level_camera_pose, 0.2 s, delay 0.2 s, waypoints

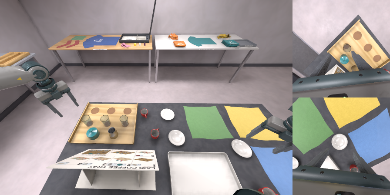R 588 568 212, 0 100 0, 75 0 -67, 100. L -466 504 391, 0 100 0, 60 0 80, 86. Base. Camera 730, -1 72 69, 100 1 0
R647642303500600500575500433100 L384626348500600500560500580086 B500500500

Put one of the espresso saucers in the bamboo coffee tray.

R647642302500600500575500434100 L383626347500600500560500580086 B518491505
